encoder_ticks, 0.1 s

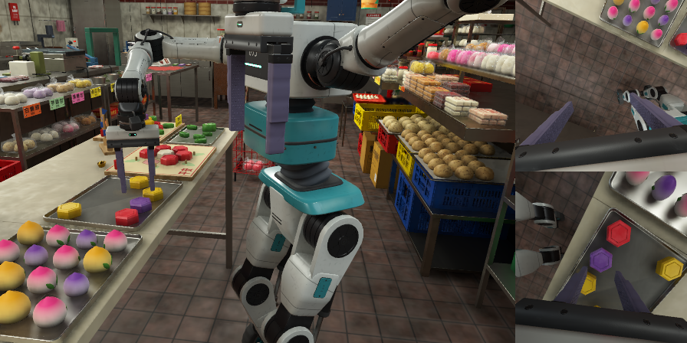R joints 94 28 -110 101 -90 72 -7, 435 -106 60, -1 0 -100, 98 -18 -1, 62. L joints 9 117 8 114 122 -94 25, 326 407 323, 0 0 -100, 0 -100 0, 128. Torso joints 378. Base. Camera 562 933 467, -40 -85 -34, -91 41 2
3113,2368,799,3198,1025,2868,1968,62,2152,3381,2141,3340,3433,973,2329,128,378,0,0,2048

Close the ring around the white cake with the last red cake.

3089,2265,821,3080,1040,2874,1921,62,2152,3381,2141,3340,3433,973,2329,128,378,0,0,2048
